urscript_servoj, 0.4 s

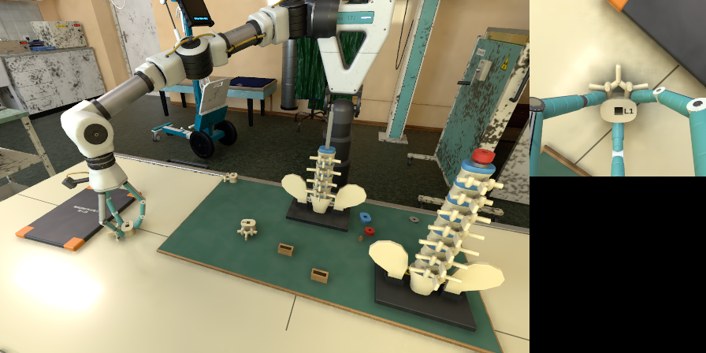R joints 75 39 -104 21 -72 69 -33, 664 -506 751, 0 0 -100, -97 -23 0, 36, tips 0 -24 199, 22 13 199, -21 12 200. Torso joints 369. Base. Camera 1050 60 1253, -80 -30 -52, -34 94 -1
servoj([1.3126, 0.6809, -1.8086, 0.3613, -1.2535, 1.2116, -0.5792])
rq_move(203)
set_thumb([0.000, -0.024, 0.199])
set_index([0.022, 0.013, 0.199])
set_middle([-0.021, 0.012, 0.200])
set_torso([0.369])
set_base([0.000, 0.000, 0.0000])

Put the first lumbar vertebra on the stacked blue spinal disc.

rq_move(228)
set_thumb([0.000, -0.014, 0.196])
set_index([0.008, 0.005, 0.195])
set_middle([-0.007, 0.004, 0.195])
